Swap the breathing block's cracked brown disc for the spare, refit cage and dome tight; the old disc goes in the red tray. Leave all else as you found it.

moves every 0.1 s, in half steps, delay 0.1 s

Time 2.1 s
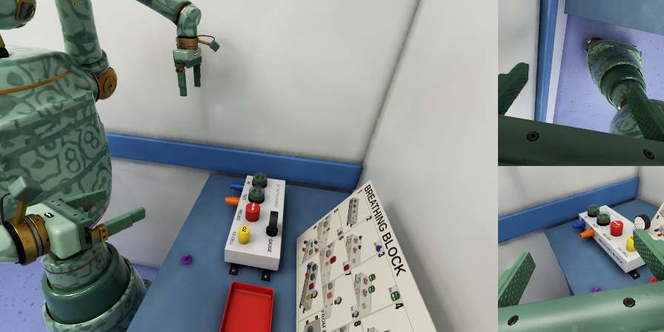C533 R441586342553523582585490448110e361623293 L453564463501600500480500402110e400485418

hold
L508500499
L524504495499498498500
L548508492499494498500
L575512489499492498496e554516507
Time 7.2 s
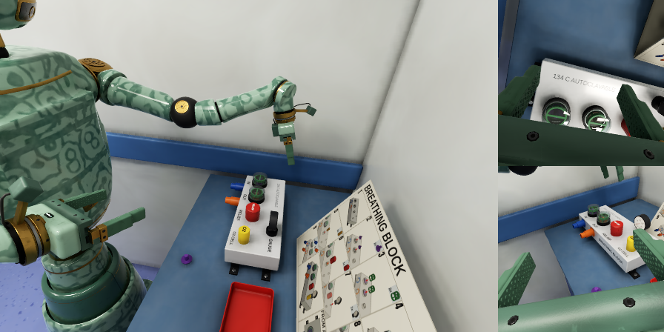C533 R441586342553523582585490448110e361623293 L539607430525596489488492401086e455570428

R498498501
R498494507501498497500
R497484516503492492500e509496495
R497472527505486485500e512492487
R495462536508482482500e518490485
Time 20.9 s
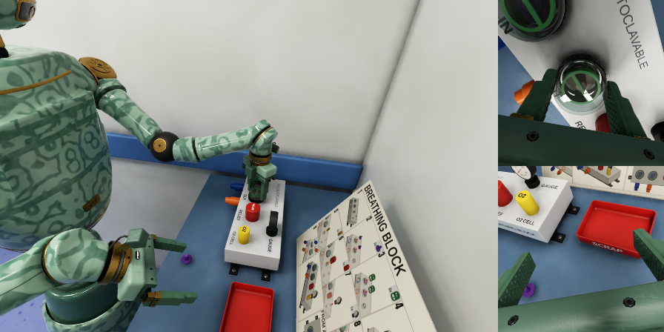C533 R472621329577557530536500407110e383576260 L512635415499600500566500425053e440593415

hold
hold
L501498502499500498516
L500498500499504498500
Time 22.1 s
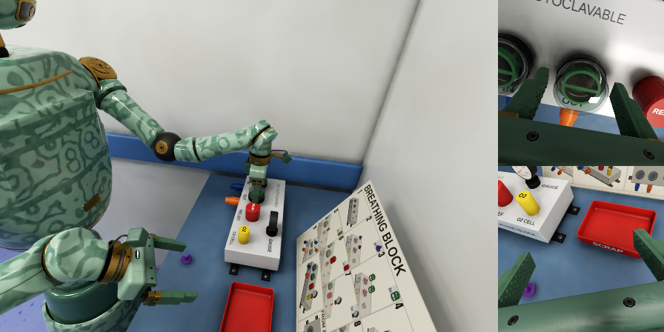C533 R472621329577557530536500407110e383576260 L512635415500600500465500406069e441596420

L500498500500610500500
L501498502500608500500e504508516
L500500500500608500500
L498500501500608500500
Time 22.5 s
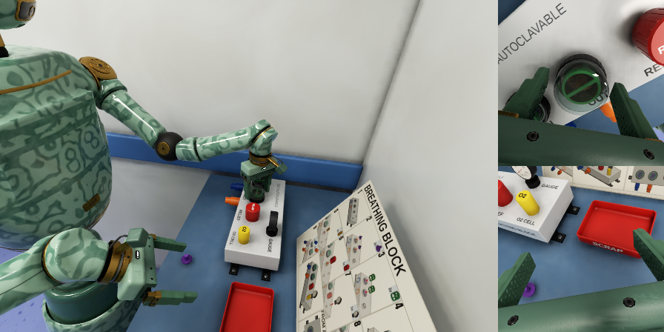C533 R472621329577557530536500407110e383576260 L512635415500600500407500464069e442597423

L498498501500608500500e503506520
L498498501500608500500
L498500501500610500500
L500500500499608498500
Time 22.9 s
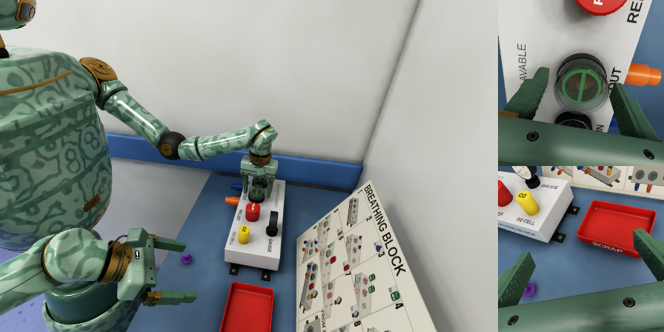C533 R472621329577557530536500407110e383576260 L512635415500600500410500544069e443598428

L500500500499608498500
L500498500502606499500
L500498500500608500500
L500498500500610500500
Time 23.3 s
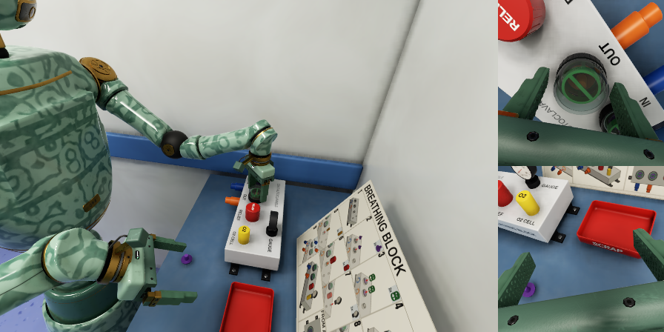C533 R472621329577557530536500407110e383576260 L512635415500600501472500596069e444599432

L498498501500610500500e508498531
L498498501500608500500
L498500501500608500500
L500500500500608500500
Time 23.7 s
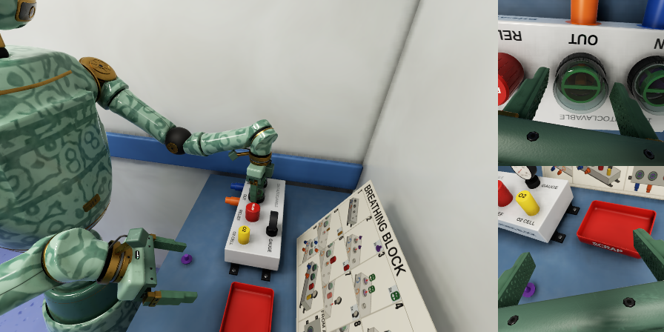C533 R472621329577557530536500407110e383576260 L512635415500600500552500585069e445598438

L500498500499608498500
L498498501500608500500
L498500501500608500500e504496509
L500500500500606500500e500498500
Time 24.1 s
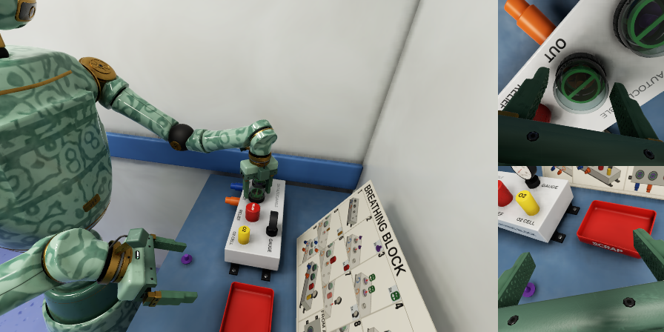C533 R472621329577557530536500407110e383576260 L512635415500600500598500519069e447597442

L499500498500608500500
L498498501500606500500
L499498503500588500500
L498498501500566500500
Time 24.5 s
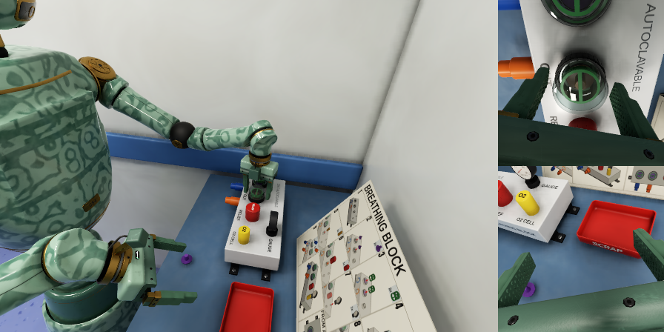C533 R472621329577557530536500407110e383576260 L512635415500600500582500443069e448596445

L500500500500540500500
L500498500500518500500
hold
hold
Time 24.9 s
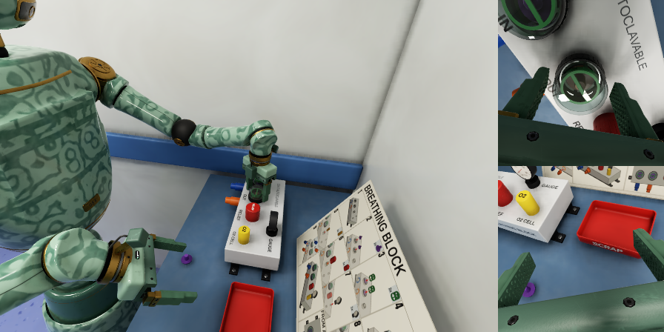C533 R472621329577557530536500407110e383576260 L512635415500600500564500423069e448595446

L498500501500500500460
L498500501500500500460
L500500500500500500460
L500500500500500500490
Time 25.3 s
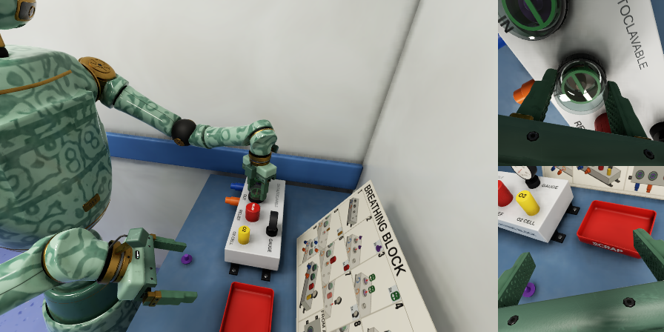C533 R472621329577557530536500407110e383576260 L512635415500600500564500423053e448595446

L500500500500494500490
L500500500500470500490
L500498500500444500500
L500498500498418501500
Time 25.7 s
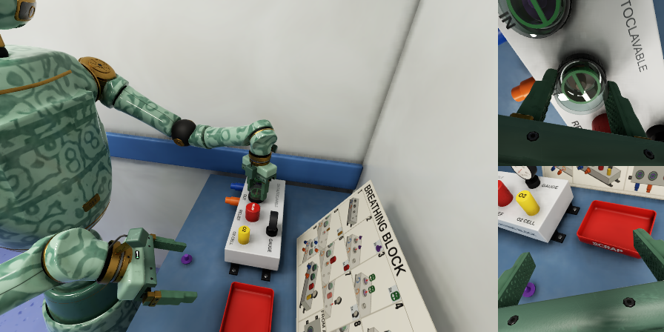C533 R472621329577557530536500407110e383576260 L512635415500600500575500434053e448596445

L500498500498400501500
L500498500498392501500
L500498500498392501500
L500498500498390501500
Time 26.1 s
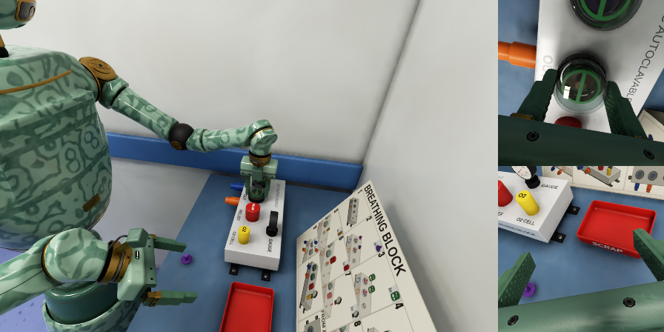C533 R472621329577557530536500407110e383576260 L512635415500600500600500503053e446598439

L500498500498390501500
L500498500498390501500e493504477
L500498500497390499500
L500498500497390499500
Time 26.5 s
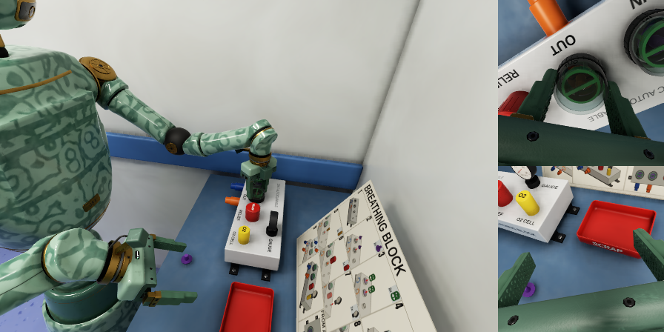C533 R472621329577557530536500407110e383576260 L512635415500600500556500583053e444599434

L500498500497392499500
L500498500497392499500e494498479
L500498500497394499500
L500498500497392499500
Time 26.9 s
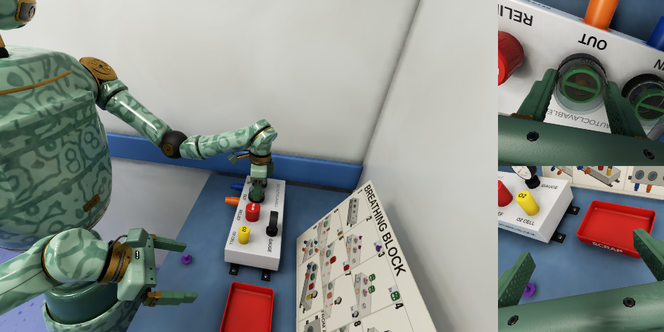C533 R472620329577557530536500407110e383576260 L512635415500600501487499599053e443598428

L500498500497390499500
L500498500497390499500
L500498500497392499500e497498486
L500498500497394499500
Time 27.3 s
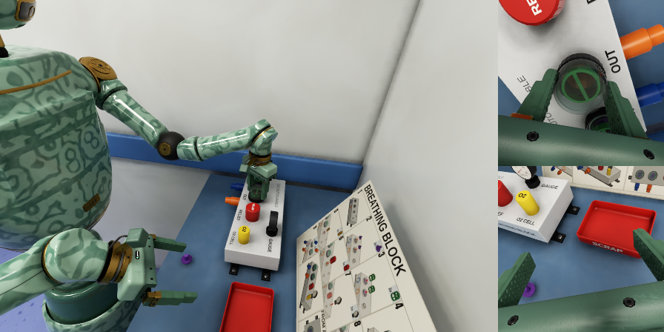C533 R472621329577557530536500407110e383576260 L512635415499600501418499557053e442597423

L500498500497392499500
L500498500499392498500
L500498500499392498500
L500498500499392498500e497500493
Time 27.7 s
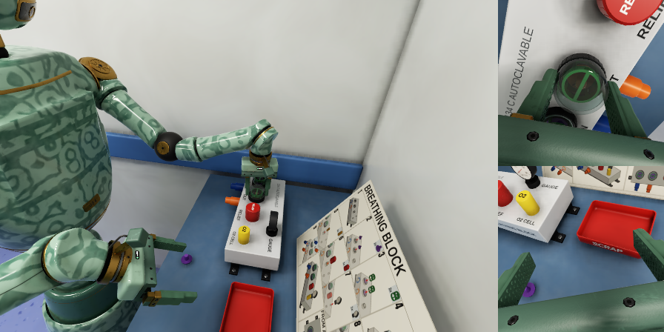C533 R472621329577557530536500407110e383576260 L512634415499600501405499468053e441595420

L500498500499392498500
L501498502499390498500
L500498500499390498500
L500500500499390498500
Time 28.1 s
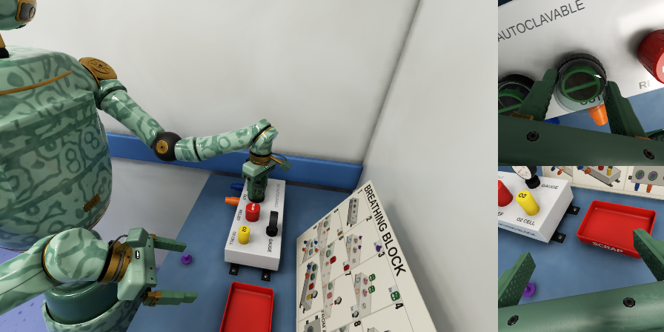C533 R472621329577557530536500407110e383576260 L512634415499600500450500413053e441594418

L500500500499392498500
L500500500499392498500e497500497
L501500502500394500500
L501500502500408500500
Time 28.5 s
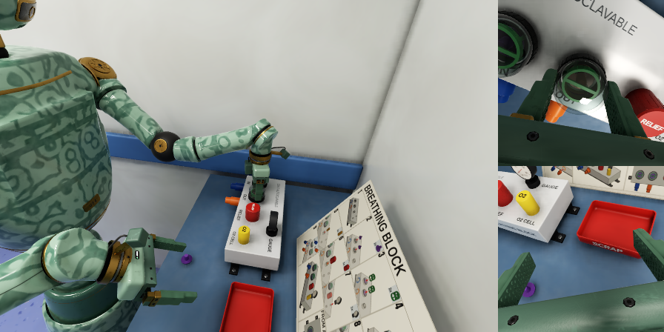C533 R472620329577557530536500407110e383576260 L512634415499600500530500405053e441593417

L500498500500430500500
L500496500500456500500
L500492500500480500500
L500492500499494498500
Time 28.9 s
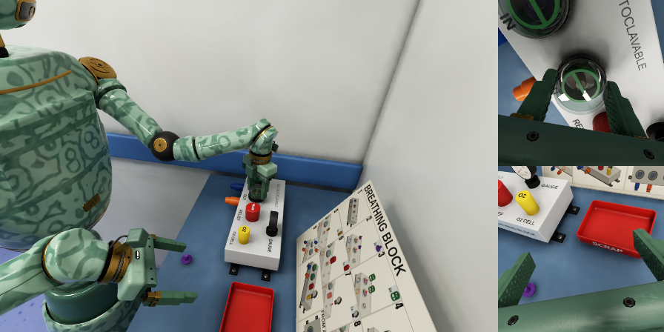C533 R472621329577557530536500407110e383576260 L512633415499600500569500428053e441593416

hold
L498500501500500500500
L498500501
hold
hold
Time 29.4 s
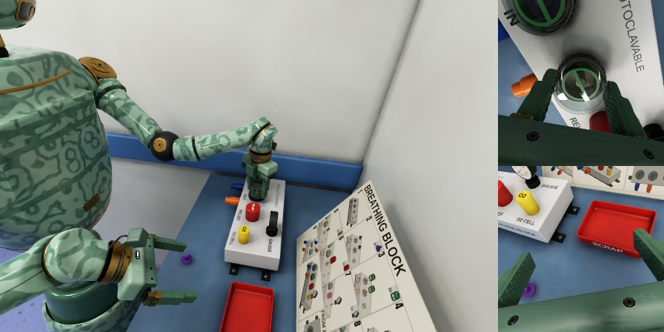C533 R472621329577557530536500407110e383576260 L512633415500600500570500428053e441593416

L498494501500506500500
R501498502500500500494 L498486501500512500500
R505498513 L499474498500516500500
R513498529501502502490 L500462500502518499500
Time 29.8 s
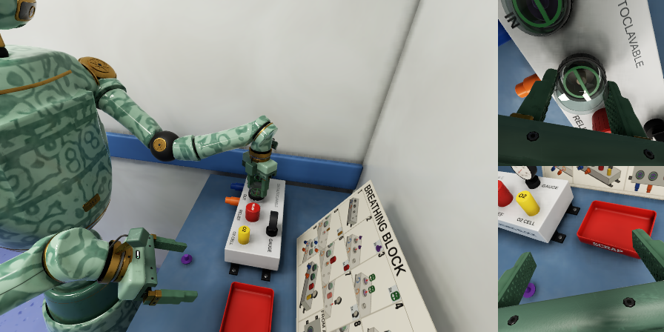C533 R473620330577557529536500407104e384576260 L512630414500600499564500423053e441592415

R526494557499502503500 L500446506502522495500
R535492576499500503494 L504434511500526489500
R540494588499502503500 L507444519500522478500e491508493
R541494591499502503494 L509458524501516470500e483532506
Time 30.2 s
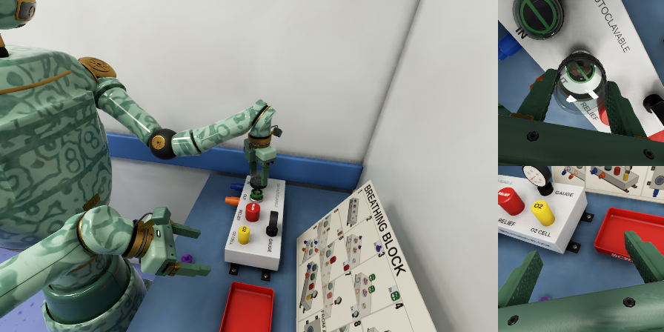C533 R481620348576559528535500406086e399581270 L513617417513599500548493413053e440591413

R541496591499502503500 L511466528502512465500e483546522
R541500591499502503494 L513468527502508465500e483548528
R541502591499500503500 L513470527502508465500e485546534
R541502591500500504494 L513470527500508466500e483540530
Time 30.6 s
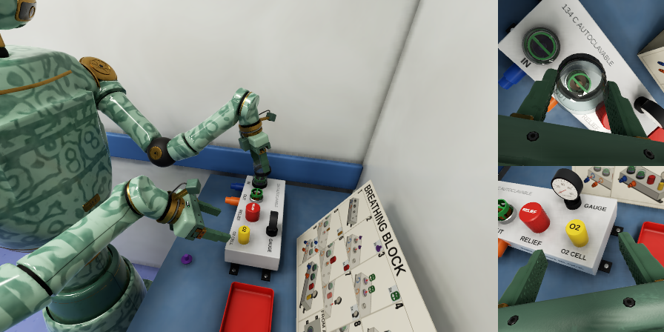C533 R490620366575561527534500406080e415584287 L516611423536593500540484410053e437601419

R541504591 L510470526499508464500e479534517
R541504591499502503494 L511468528499508464500e475530507
R542504589499502503500 L511468528502508465500e479528512
R542506589499502503494 L510468526502508465500e481532529
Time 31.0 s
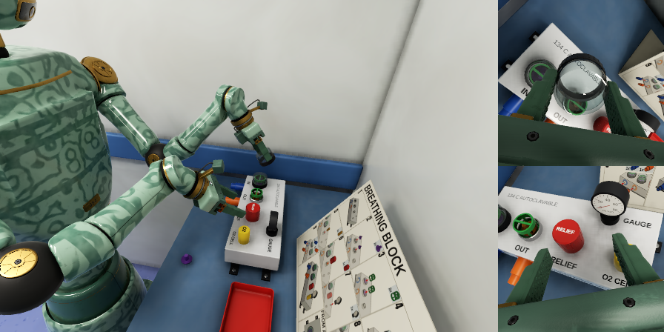C533 R499621386573563526533500406068e426584308 L518604429559580496528475407053e432608422

R543510591499502503500 L510466526499508464500e478532526
R541512591499500503494 L510466526499508464500e476524511
R540514588499500503500 L507470525501506468500e480518503
R539514579501502502500 L505476518502504476500
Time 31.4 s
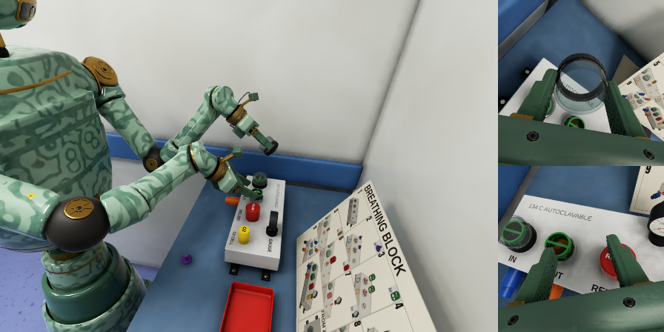C533 R509624406572566524532500405056e430582332 L520597434578563492515470406053e427613426

R530510561 L502486510501502487500
R517506539500500500500
R508502516
hold
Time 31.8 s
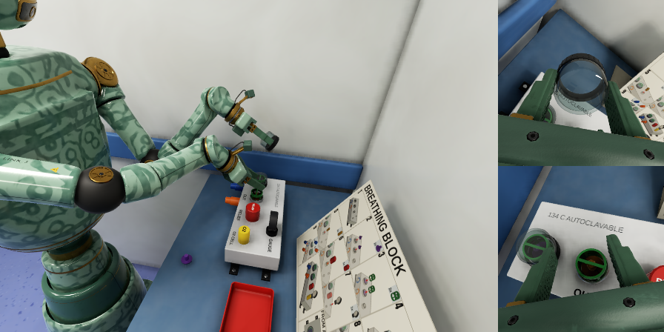C533 R513625416571566524532500405056e430580347 L521595436581558492512469406053e426614425

hold
hold
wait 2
R499502498
hold
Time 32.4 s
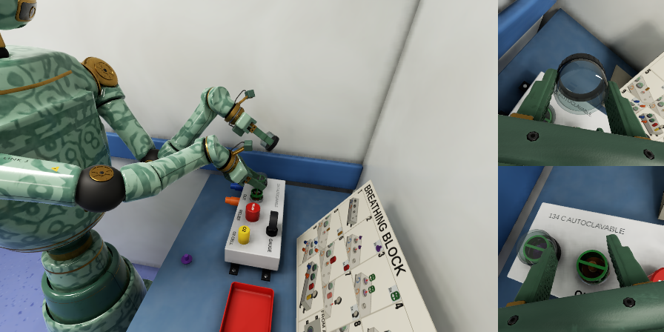C533 R513625416571566524532500405056e430580346 L521595435581558492513469406053e426614425

hold
hold
R499508498
R500520496
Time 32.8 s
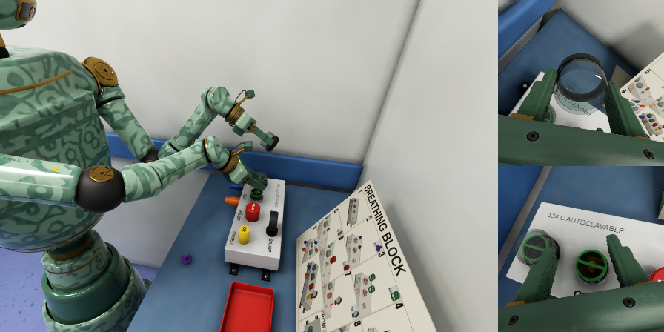C533 R513626415571566524532500405056e429580346 L521595435581558492513469406053e426614425

R498532494
R498536494500498500500
R498532494
R497524497
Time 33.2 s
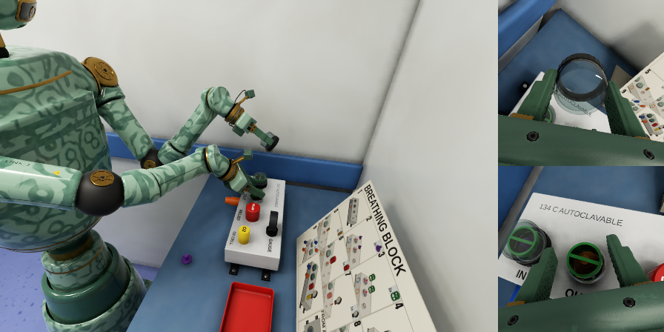C533 R513634414571566524532500405056e428583347 L521595435581558492513469406053e426614425

R499514498
R500506500
hold
R498500501
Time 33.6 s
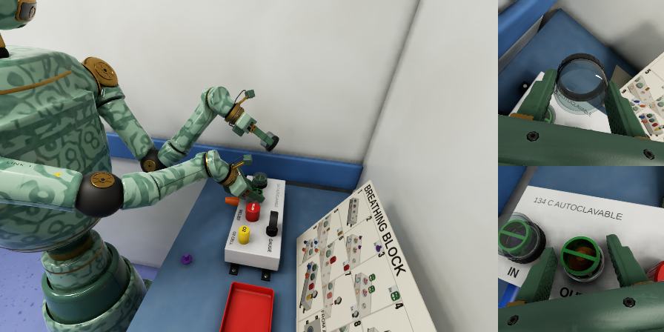C533 R513636414571566524532500405056e428584347 L521595435581558492513469406053e426614425

R498500501500500500480
hold
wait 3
R499498498500500500496
hold
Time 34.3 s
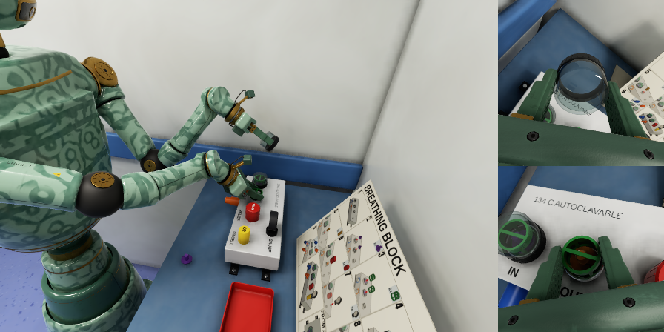C533 R513636414571566524532500405039e428584347 L521595435581558492513469406053e426614425

hold
R500486500
R500472500
R501460497
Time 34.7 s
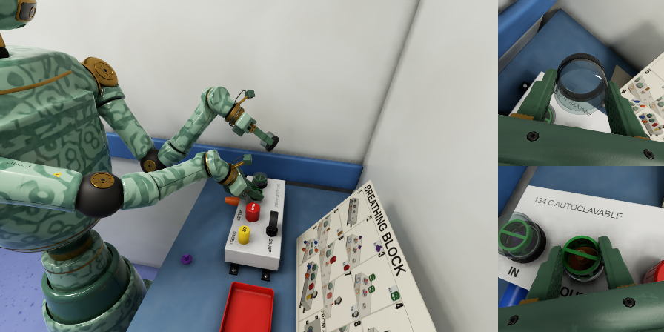C533 R513633414571566524532500405039e428583346 L521595435581558492513469406053e426614425

R504456494
R519472482
R535490469
R542506465
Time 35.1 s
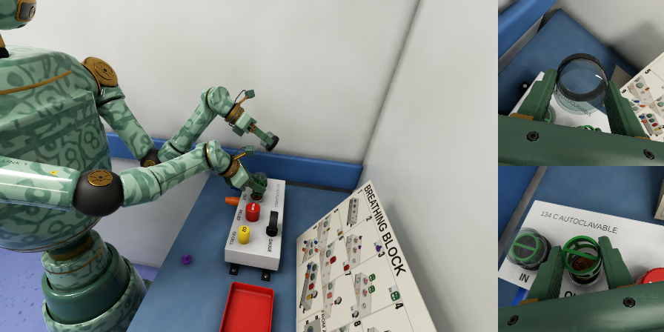C533 R517627411571566524532500405039e430580344 L521595436581558492513469406053e426614425

R539516466
R537524467
R532528471
R521526481
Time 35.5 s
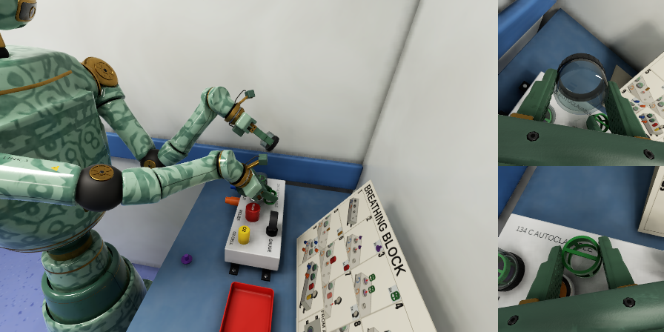C533 R525632404571566525533500405039e429579349 L521595435581558492513469406053e426614425

R510522492499500498500
R503514497
R499508498500500500514
hold
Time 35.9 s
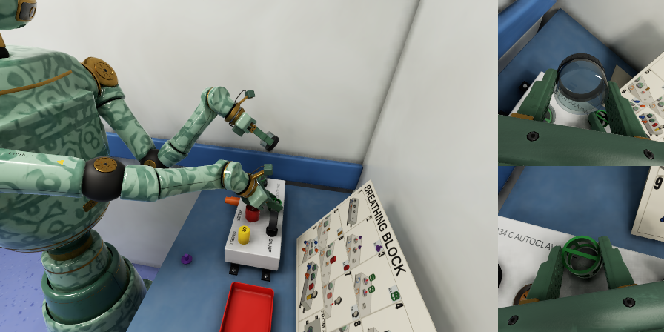C533 R527636402571566525533500406048e427580354 L521595436581558492513469406053e426614425

hold
hold
hold
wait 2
R498486501
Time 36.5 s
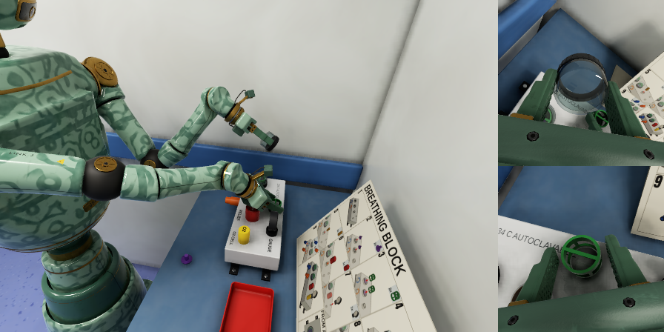C533 R527636402571566525533500406053e427580354 L521595435581558492513469406053e426614425

R498472501
R498462501
R491458505
R479472517
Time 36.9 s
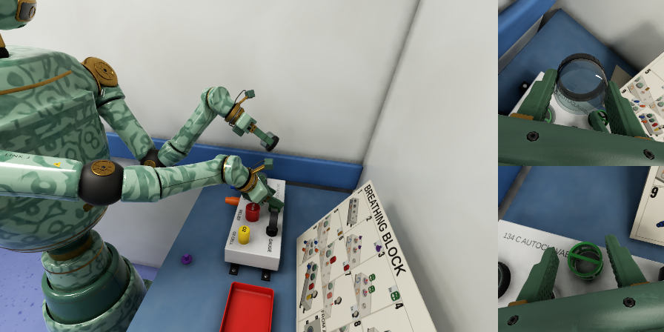C533 R527629402571566525533500405053e430578348 L521595435581558492513469406053e426614425

R466494528
R458510535
R458516537
R460522535e495512504
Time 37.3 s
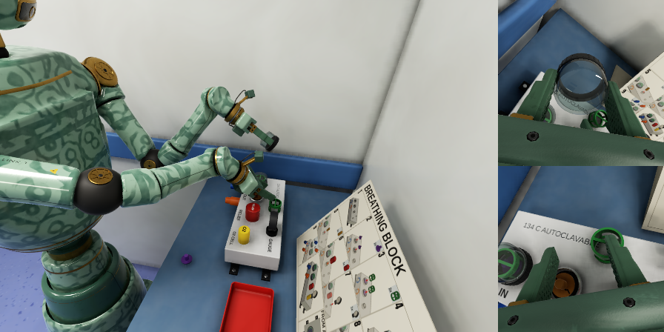C533 R519630409571566524533500405053e429581345 L521595435581558492513469406053e426614425

R463524531
R477522519
R489522511
R495516504
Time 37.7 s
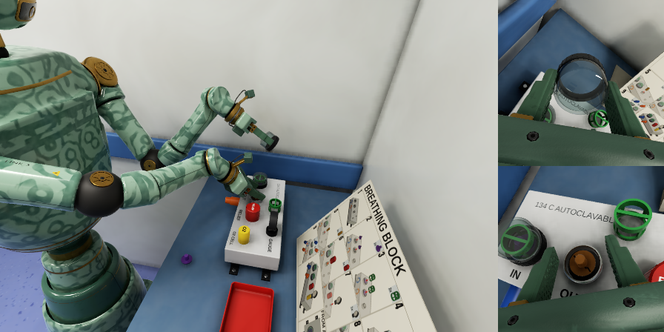C533 R513635414571566525533500405053e428584347 L521595435581558492513469406053e426614425

R498508501
hold
hold
R499498498500500500460
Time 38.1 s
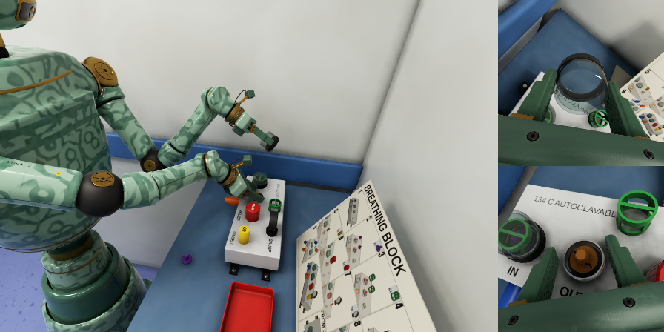C533 R513636414571566525533500405053e428584347 L521595435581558492513469406053e426614425

R499498498500500500460
R500498500500500500468
hold
hold
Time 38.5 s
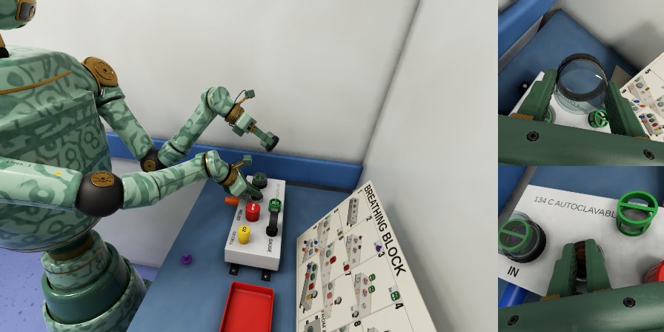C533 R513636414571566525533500405011e428584347 L521595435581558492513469406053e426614425

hold
R499500498500500500497
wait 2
R498484501
R499468496
R497456482
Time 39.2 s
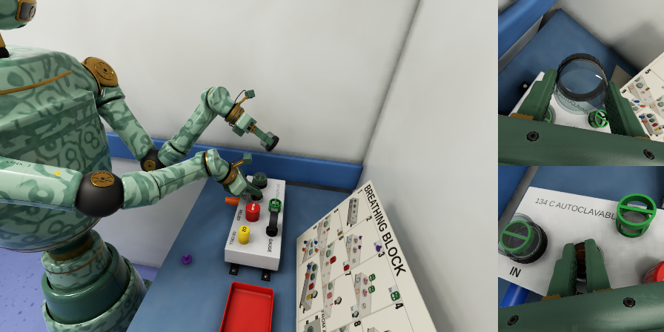C533 R513633414571566524533500405011e429583346 L521595436581558492513469406053e426614425

R497452463
R495450436
R493452413500502500500
R493456402
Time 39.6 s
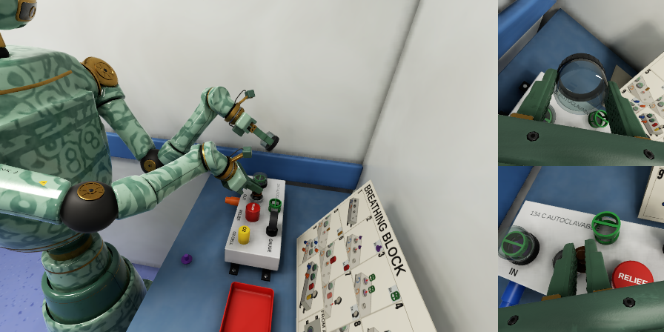C533 R512623401571566524532500405011e431580329 L521595435581558492513469406053e426614425

R495458401
R494464400
R493474398500502500500
R493492398
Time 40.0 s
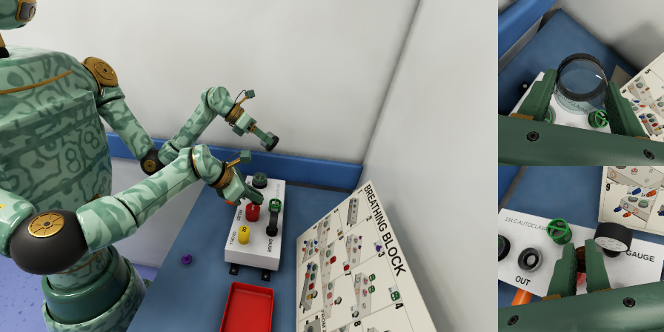C533 R511615379572566523531500405011e428577308 L521595435581558492513469406053e426614426

R493510398
R493530402500502500500
R495546408
R496558412
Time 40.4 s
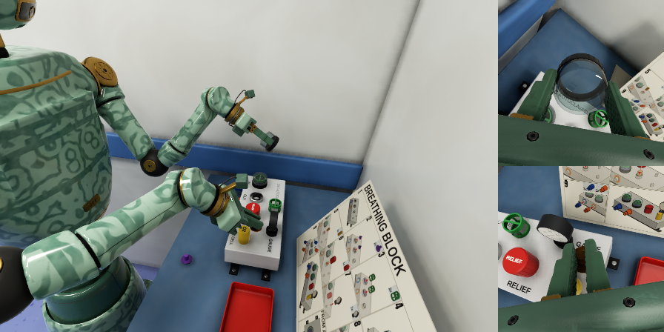C533 R510623355572566523530500405011e421579292 L521595435581558492513469406053e426614425

R495560414
R493560415500502500500
R495560414
R494560417
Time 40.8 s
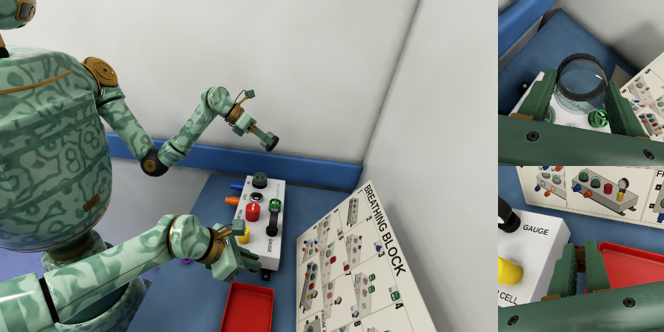C533 R509635338572566522529500404011e412583283 L521595435581558492513469406053e426614426

R494554423500502500500
R497540441
R498526462
R497514482
